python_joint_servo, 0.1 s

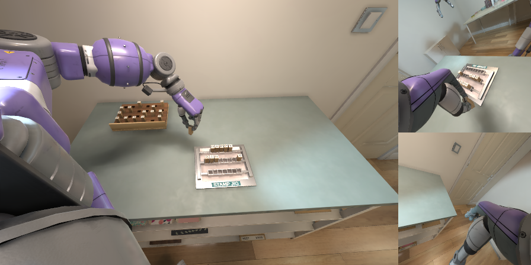R joints 19 121 17 131 86 -52 59, 440 -261 317, 0 0 -100, 100 0 0, 96, tips 15 -12 123, 21 106 124, 4 106 125, -13 107 122. L joints 115 87 -106 98 125 -59 -77, 405 372 113, 0 0 -100, -30 95 0, 3, tips 15 -35 124, 16 -59 125, 7 -45 62, -10 -43 56. Torso joints 424. Base. Head 46 47. Camera 144 57 524, 47 49 -74, 72 -69 0
right.servo_j([0.329, 2.110, 0.299, 2.292, 1.504, -0.914, 1.036])
right.gripper.move(0.096)
right.move_thumb(0.015, -0.012, 0.123)
right.move_index(0.021, 0.106, 0.124)
right.move_middle(0.004, 0.106, 0.125)
right.move_ring(-0.013, 0.107, 0.122)
left.servo_j([2.001, 1.511, -1.846, 1.707, 2.183, -1.021, -1.342])
left.gripper.move(0.003)
left.move_thumb(0.015, -0.035, 0.124)
left.move_index(0.016, -0.059, 0.125)
left.move_middle(0.007, -0.045, 0.062)
left.move_ring(-0.010, -0.043, 0.056)
torso.move(0.424)
base.move(0.000, 0.000, 0.000)
head.move(0.804, 0.828)

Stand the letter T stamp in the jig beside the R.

right.servo_j([0.317, 2.109, 0.295, 2.293, 1.493, -0.907, 1.041])
left.servo_j([2.045, 1.348, -1.909, 1.691, 2.215, -1.130, -1.525])
left.gripper.move(0.000)
left.move_thumb(0.016, -0.043, 0.121)
left.move_index(0.018, -0.052, 0.122)
left.move_ring(-0.010, -0.042, 0.056)
torso.move(0.426)
head.move(0.802, 0.828)
